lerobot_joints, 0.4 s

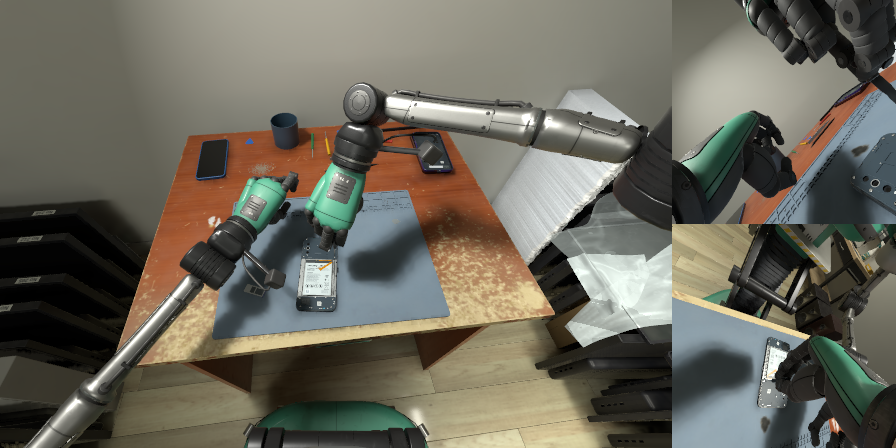R joints 92 25 -95 86 118 -81 -103, 430 -4 845, 11 7 -99, -92 38 -8, 0, tips 12 38 124, 21 48 122, 4 54 123, -9 33 67, -19 34 62. L joints 6 29 -24 111 -5 -8 22, 549 96 824, 73 -26 -63, -52 38 -76, 10, tips 17 -29 107, 18 -65 108, 6 -43 74, -10 -40 66, -21 -40 60. Torso joints 217. Base. Head 0 44. Camera 149 0 1257, 60 0 -80, 0 -100 0
{"right_j1.pos": 92.5, "right_j2.pos": 24.7, "right_j3.pos": -95.1, "right_j4.pos": 85.9, "right_j5.pos": 118.0, "right_j6.pos": -81.1, "right_j7.pos": -103.5, "right_grip.pos": 0, "right_thumb_x.pos": 12.2, "right_thumb_y.pos": 38.2, "right_thumb_z.pos": 124.5, "right_index_x.pos": 20.6, "right_index_y.pos": 48.0, "right_index_z.pos": 122.4, "right_middle_x.pos": 4.1, "right_middle_y.pos": 54.4, "right_middle_z.pos": 122.9, "right_ring_x.pos": -8.8, "right_ring_y.pos": 32.6, "right_ring_z.pos": 67.2, "right_little_x.pos": -19.3, "right_little_y.pos": 34.1, "right_little_z.pos": 62.4, "left_j1.pos": 5.8, "left_j2.pos": 29.3, "left_j3.pos": -23.6, "left_j4.pos": 111.0, "left_j5.pos": -4.9, "left_j6.pos": -8.5, "left_j7.pos": 21.8, "left_grip.pos": 11, "left_thumb_x.pos": 17.3, "left_thumb_y.pos": -28.9, "left_thumb_z.pos": 106.6, "left_index_x.pos": 17.8, "left_index_y.pos": -65.4, "left_index_z.pos": 108.1, "left_middle_x.pos": 5.9, "left_middle_y.pos": -43.2, "left_middle_z.pos": 73.9, "left_ring_x.pos": -9.7, "left_ring_y.pos": -39.9, "left_ring_z.pos": 65.8, "left_little_x.pos": -20.9, "left_little_y.pos": -39.5, "left_little_z.pos": 59.5, "t1.pos": 216.6, "forward.pos": 0.0, "left.pos": 0.0, "turn_left.pos": 0.0, "pan.pos": 0.1, "tilt.pos": 43.9}

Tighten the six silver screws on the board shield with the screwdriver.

{"right_j1.pos": 92.7, "right_j2.pos": 20.8, "right_j3.pos": -95.7, "right_j4.pos": 81.6, "right_j5.pos": 117.8, "right_j6.pos": -87.5, "right_j7.pos": -114.6, "right_grip.pos": 0, "right_thumb_x.pos": 11.0, "right_thumb_y.pos": 46.1, "right_thumb_z.pos": 121.7, "right_index_x.pos": 20.3, "right_index_y.pos": 46.6, "right_index_z.pos": 122.0, "right_middle_x.pos": 4.7, "right_middle_y.pos": 49.0, "right_middle_z.pos": 120.3, "right_ring_x.pos": -9.0, "right_ring_y.pos": 32.6, "right_ring_z.pos": 66.8, "right_little_x.pos": -18.3, "right_little_y.pos": 34.2, "right_little_z.pos": 62.6, "left_j1.pos": 5.8, "left_j2.pos": 29.2, "left_j3.pos": -23.7, "left_j4.pos": 110.7, "left_j5.pos": -4.9, "left_j6.pos": -8.3, "left_j7.pos": 21.8, "left_grip.pos": 11, "left_thumb_x.pos": 17.3, "left_thumb_y.pos": -28.4, "left_thumb_z.pos": 106.8, "left_index_x.pos": 17.8, "left_index_y.pos": -64.7, "left_index_z.pos": 108.0, "left_middle_x.pos": 5.8, "left_middle_y.pos": -43.3, "left_middle_z.pos": 74.1, "left_ring_x.pos": -9.7, "left_ring_y.pos": -40.3, "left_ring_z.pos": 65.1, "left_little_x.pos": -20.7, "left_little_y.pos": -39.5, "left_little_z.pos": 59.7, "t1.pos": 217.6, "forward.pos": 0.0, "left.pos": 0.1, "turn_left.pos": 0.0, "pan.pos": 0.2, "tilt.pos": 43.9}
